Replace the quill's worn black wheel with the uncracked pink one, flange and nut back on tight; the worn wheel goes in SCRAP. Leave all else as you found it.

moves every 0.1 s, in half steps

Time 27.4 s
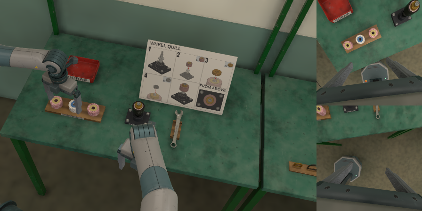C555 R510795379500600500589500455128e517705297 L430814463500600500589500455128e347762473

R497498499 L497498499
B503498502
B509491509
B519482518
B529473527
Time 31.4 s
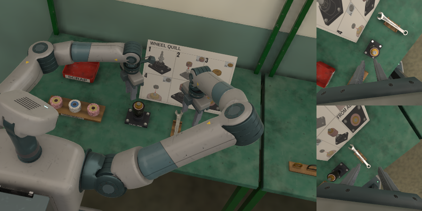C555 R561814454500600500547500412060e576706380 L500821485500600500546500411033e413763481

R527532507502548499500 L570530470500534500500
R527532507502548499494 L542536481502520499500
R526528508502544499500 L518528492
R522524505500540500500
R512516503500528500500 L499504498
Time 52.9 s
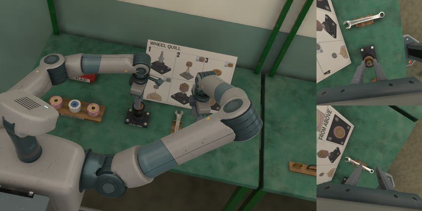C555 R567821455500600500514500401054e576707384 L507832482500600499472499404030e422774476

L496496500500566500500
L497496499500608500500
L497496499499634498500
L498498496499644498500
L497498497499648498500
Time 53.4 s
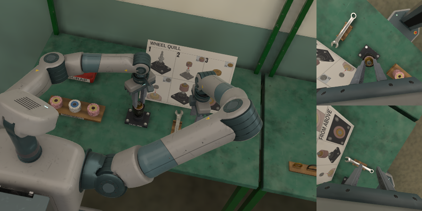C555 R567821455500600500514500401054e576707384 L507832482500600499420499440030e422772476

L497498497501648497500
L497498499501648497500
L497498499501648497500
L497498499500648500500
L497498499500648500500
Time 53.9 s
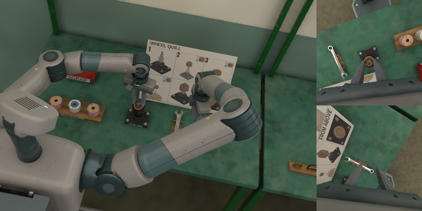C555 R567821455500600500514500401054e576707384 L507832482500600500411500545030e422770477

L497498499500648500500
L499498498499648498500
L497496497499648498500e504502498
L497496497499648498500
L497496497500648500500
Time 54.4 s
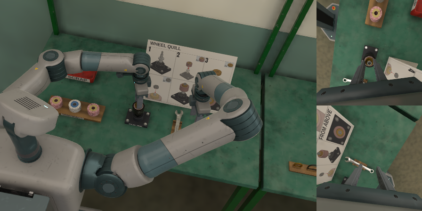C555 R567821455500600500514500401054e576707384 L507832482500600499480501598030e422769477

L497498499500648500500
L497498499500648500500
L497498499499650498500
L497498497499650498500
L497498497499648498500
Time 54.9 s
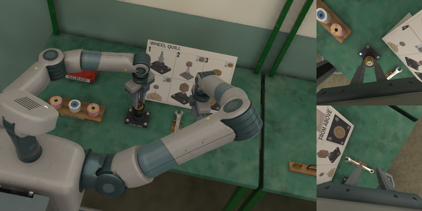C555 R567821455500600500514500401054e576707384 L507832482500600499579501561030e422767477

L499498498499648498500
L499498498500648500500
L499498498500648500500
L497498497500648500500
L497498497499648498500
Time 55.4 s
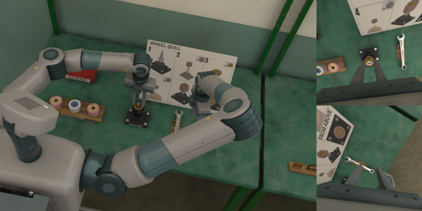C555 R567821455500600500514500401054e576707384 L507832482500600499597500476030e422766477

L497498497499624498500
L497498499500582500500
hold
hold
L497496497502504499480
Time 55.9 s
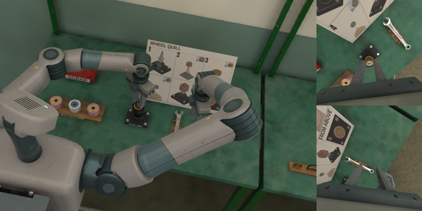C555 R567821455500600500514500401054e576707384 L507832482499600499570500428030e422766476

hold
hold
hold
L497496497500476500500
L497496497500434500500e507508497
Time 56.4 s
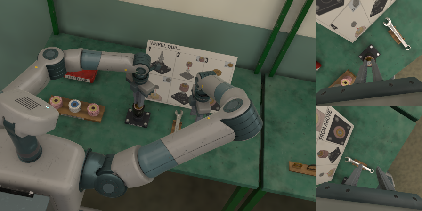C555 R567821456500600500514500401054e576707384 L507832482500600500571500429017e422766477

L497496497500392500490
L497496497500366500500
L497496497500356500500
L497496497500352500500
L497496497500352500500
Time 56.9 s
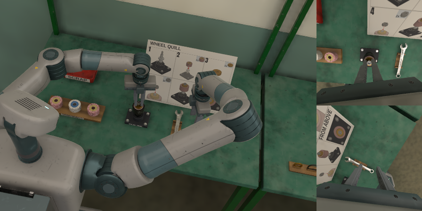C555 R567821456500600500514500401054e576708383 L507832482500600500600500505016e422767477

L497496497500352500500e509512496
L497496497500352500500
L497496497500350500500
L495496498500350500500
L495496498500352500500
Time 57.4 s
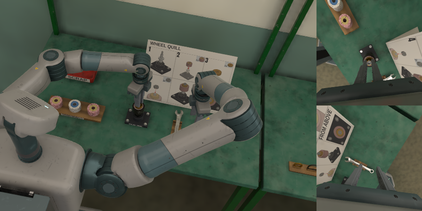C555 R567821456500600500514500401054e576707384 L507832482500600500540500592016e422768477

L495496498500352500500
L495496498500352500500
L495496498500352500500
L495496498500352500500
L497496497500352500500
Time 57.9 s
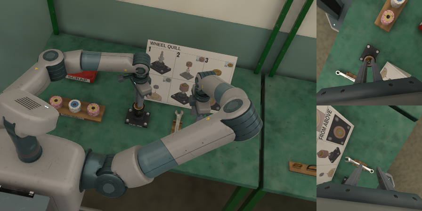C555 R567821456500600500514500401054e576707384 L507832482500600500445500583016e421769477

L497496497498350501500
L497496497499350503500e506512493
L497496497499350503500
L497496497499352503500
L497496497500352500500
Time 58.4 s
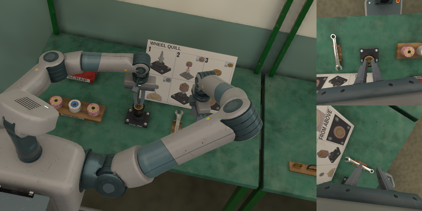C555 R567821456500600500514500401054e576707384 L507832482500600499400500497016e422770476

L497496497500352500500
L497496497501352502500
L497496497501352502500
L497496497501352502500e506516493
L497496497500376500500
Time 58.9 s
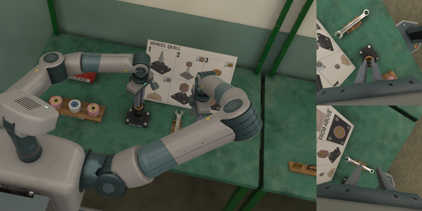C555 R567821456500600500514500401054e576707384 L507832482500600500449500414016e422772476

L497496497500418500500
hold
hold
hold
hold
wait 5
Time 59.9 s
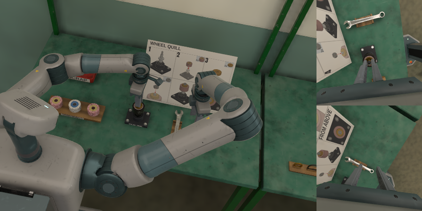C555 R567821456500600500514500401054e576707384 L507832482500600500472500404016e422773476

L497496497500500500514
hold
hold
hold
L499498498500522500500
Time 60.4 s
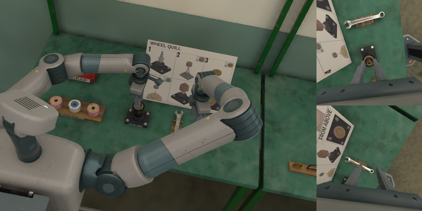C555 R567821455500600500514500401054e576707384 L507831482500600500472500404030e422773476

L498498496500562500500
L498498496500602500500
L497498497500626500500
L497498497499636498500
L497496499499640498500
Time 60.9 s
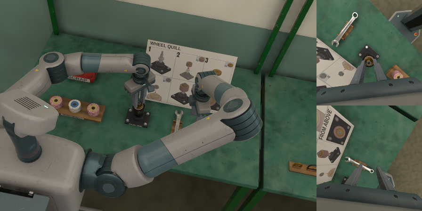C555 R567821455500600500514500401054e576707384 L507831482500600500417500445030e422771476

L497496499499640498500
L497496499500640500500
L497498499500640500500
L497498499500640500500
L497498497499640498500
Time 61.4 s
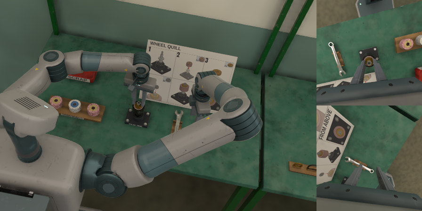C555 R567821455500600500514500401054e576707384 L507831482499600500407500536030e422769476

L497498497499640498500
L497498497499640498500
L497498499499640498500
L499498498499640498500
L499496498499640498500e507500497
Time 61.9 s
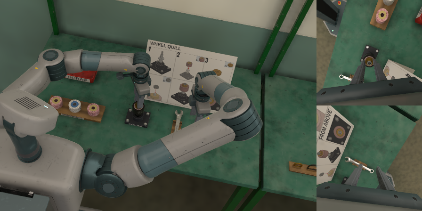C555 R567821455500600500514500401054e576707384 L507831482500600499475501597030e422768477

L497496499502640499500
L497496497502640499500
L497498497502640499500
L497498497500640500500
L497498499500640500500
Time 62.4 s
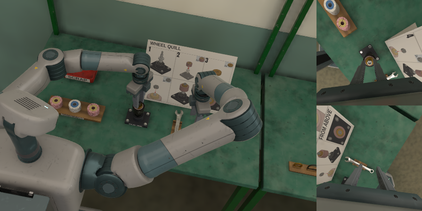C555 R567821455500600500514500401054e576707384 L507831482500600500564500577030e422767477

L497498499500640500500
L497498499499618498500
L497498499500578500500
hold
hold
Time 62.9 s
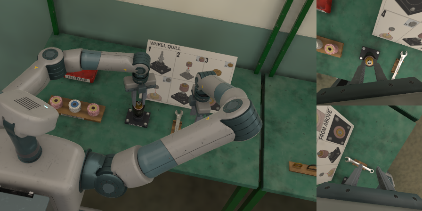C555 R567821456500600500514500401054e576707384 L507831482500600500597500525030e421766477

L498498496500504500480
hold
hold
hold
L497498497498476501500
L497498497498436501500
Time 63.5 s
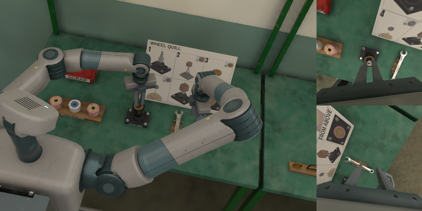C555 R567821456500600500514500401054e576707384 L507831482500600500597500526016e422766477

L497498497500396500500e503512497
L497498497500372500500
L497498497500364500500
L497498497500360500500
L497498497500360500500
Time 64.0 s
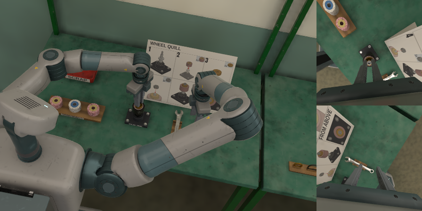C555 R567821456500600500514500401054e576707384 L507831482500600500550500587016e422768477

L497498497500358500500
L497498497500358500500
L497498497500358500500
L497498497500360500500
L497498497498360501500
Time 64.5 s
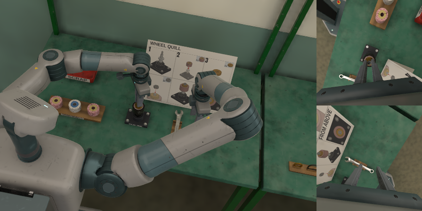C555 R567821456500600500514500401054e576707384 L507831482500600500457500590016e422768477

L497498497498360501500
L497498497498358501500
L497498497501358502500e508516494
L496498495501358502500
L496496495501360502500
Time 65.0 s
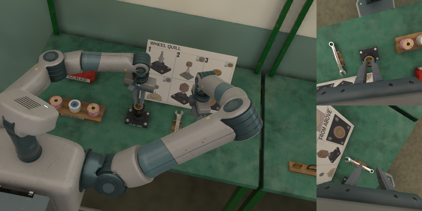C555 R567821455500600500514500401054e576707384 L507831482500600500401500517016e422770476

L496496495500360500500
L497494497500360500500
L497494497500360500500
L497492497498358501500
L497490497498358501500
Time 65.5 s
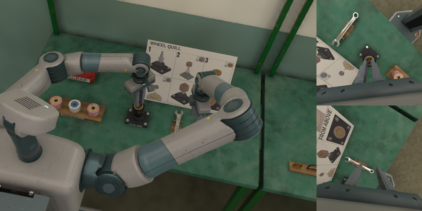C555 R567821456500600500514500401054e576707384 L507831482500600500429500430016e422772476

L497490497498382501500
L497492497500422500500
hold
hold
hold
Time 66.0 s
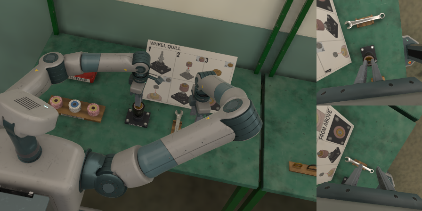C555 R567821456500600500514500401054e576707384 L507830482500600499474500403016e422772476

hold
hold
R482498504500508500500 L497482497
R464498512500518500500 L494468496
R440498523500530500500 L476460491500504500500
R422500531499540498500e462476566 L452466482500510500500
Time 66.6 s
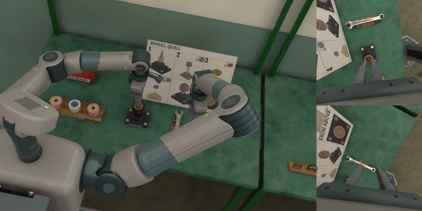C555 R563821457500600500507500400054e573705387 L506827482500600500474500403016e421770477

R409500537500546500500e469490567 L423490471500516500500
R403502538500550500500e480506562 L399520460500522500500
R403500538502552499500e489518558 L384544454498524501500
R405500537502552499500e492524559 L378554450498526501500
R405500537503552501500e491526561 L376558449496526502500
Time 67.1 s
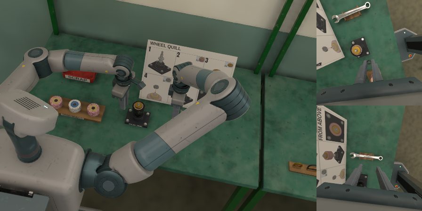C555 R546821465501600500474500403054e568704399 L488830475501600500462501408016e404775484

R405500539501552502500e490528564 L374558450499526503500
R404502539501552502500e486530566 L374560450499526503500
R403502538501552502500e483532569 L379562452499526503500
R403502538501552502500e481534570 L397578457498522501500
R403500538503552501500e479536571 L419594467496518502500
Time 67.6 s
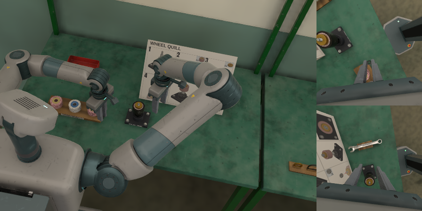C555 R527822473501600500442500418054e565709412 L465842466500600501446501416016e383784488

R404500539501552502500e478540572 L450598477
R405504539503550501500e465532573 L473592488
R415518534501546502500e462530572 L490572493500502500500
R427534527501538502500e469540567 L497554497
R451550518500526500500e482546557 L497534497
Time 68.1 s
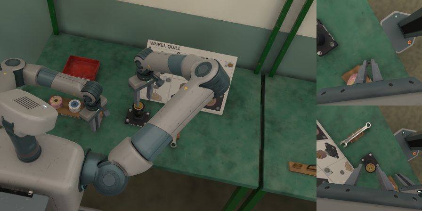C555 R510825481500600500419500442054e559714425 L459859464500600499442499418016e377795486

R474556510 L499520498
R490554502
R496544500
R497528497
hold
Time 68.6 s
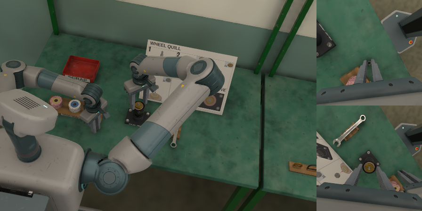C555 R507835482500600499415500447054e558721432 L459862464500600499442499418016e377797485

hold
R498500496501500502472 L497500499500500500516
hold
R499498498
hold
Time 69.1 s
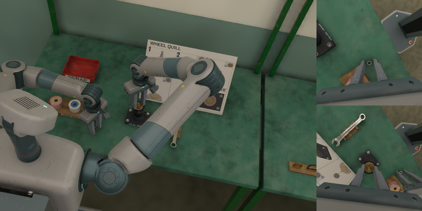C555 R507835482499600500415500447032e558721431 L459862464500600499442499418032e377797485

R499496498 L497494497
R499482498 L497482499
R499464498501500497490 L497464499500500500507
R497442499 L499438498
R503428497 L502414499500500500510
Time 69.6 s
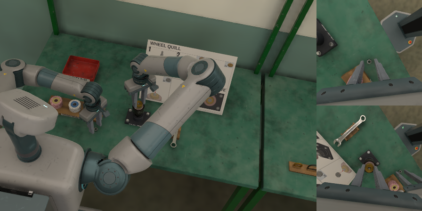C555 R507833482500600500415500447032e558719430 L459859464500600499443499418039e377794486

R529430487 L512396503
R564444477e551496437 L526390510500500500509
R601464465 L552396518
R624482459 L579406528500500500508
R638492455 L600422536
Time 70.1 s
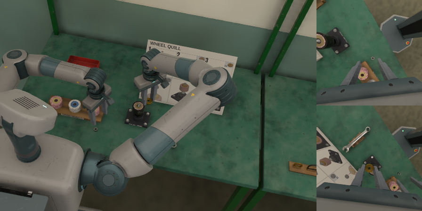C555 R517822479500600500415500447032e568717417 L464840466500600499443499418064e385782488

R641496453 L610432540500500500509
R641496453e573546399 L615440545
R640496454 L619444545502500499503
R633498455 L622454546
R622498460 L624468547
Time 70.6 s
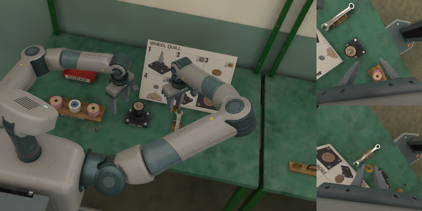C555 R548821469500600501415500447032e582726396 L489827475499600499443498418076e406772484

R597498467 L612494544
R571496477 L594516537
R542496485 L562534525
L531540515
L510532507
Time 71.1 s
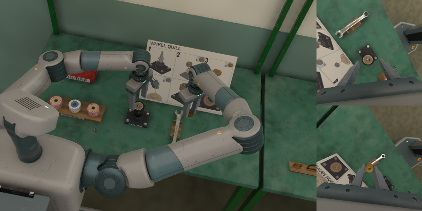C555 R562821465500600500415500447032e586730386 L506829481499600499442498418076e422770476

hold
L499504498
hold
hold
hold
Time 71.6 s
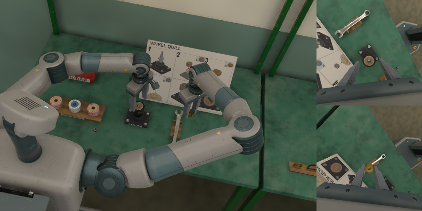C555 R562821464501600500415501447032e587730386 L507831482500600500442499418076e422771476

hold
L497500499
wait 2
L497512499
L497526499
L497538499
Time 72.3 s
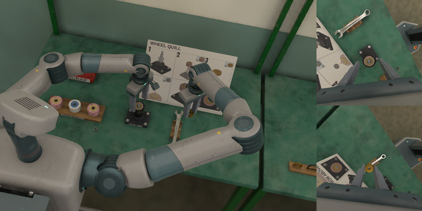C555 R562821464500600500415501447032e586730386 L507833482500600500442499418076e422772476

L497542499
L497540499502500499500
L497534499
L498522496
hold
